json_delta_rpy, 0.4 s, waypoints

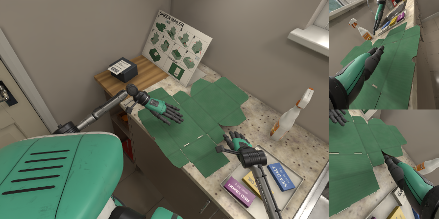R 513 -325 951, 4 5 -100, 98 17 5, 29, tips 55 104 74, 27 143 97, 4 153 102, -18 145 98, -40 120 88. L 559 17 920, 5 -26 -97, -16 95 -26, 28, tips 55 -104 74, 27 -143 97, 5 -150 107, -17 -142 101, -40 -124 84. Base. Camera 6 -211 1708, 61 24 -76, 42 -90 5

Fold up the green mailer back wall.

{"right": {"position": {"x": 26.1, "y": -31.9, "z": -50.0}, "rotation": {"roll": -7.4, "pitch": -12.4, "yaw": 2.7}, "grip": 0.30, "thumb": {"thumb_x": 0.6, "thumb_y": -0.4, "thumb_z": 0.8}, "index": {"index_x": 0.2, "index_y": -0.3, "index_z": 0.1}, "middle": {"middle_x": -0.3, "middle_y": -0.3, "middle_z": 0.3}, "ring": {"ring_x": -0.3, "ring_y": -0.1, "ring_z": 0.1}, "little": {"little_x": -0.6, "little_y": 2.5, "little_z": -3.3}}, "left": {"position": {"x": -7.0, "y": 5.5, "z": -42.0}, "index": {"index_x": 0.2, "index_y": 0.3, "index_z": 0.1}, "middle": {"middle_x": 0.0, "middle_y": -3.3, "middle_z": -4.3}, "ring": {"ring_x": -0.7, "ring_y": -3.1, "ring_z": -4.1}, "little": {"little_x": 0.0, "little_y": 0.5, "little_z": 0.8}}, "base": {"forward": 0.0, "left": -0.1, "turn_left": 0.0}}
